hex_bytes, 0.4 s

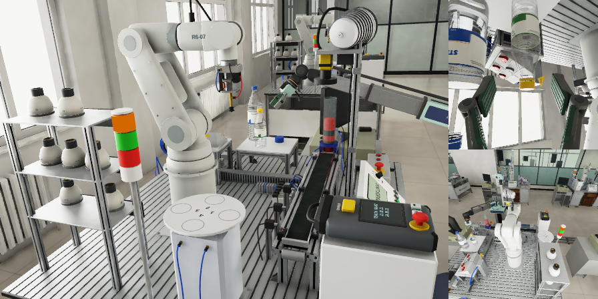R 247 444 1963, -68 73 -10, 14 0 -99, 71. Base. Camera 839, -2 33 94, 100 6 0

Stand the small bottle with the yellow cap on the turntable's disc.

6CB83494B78E7C87A141B800800800
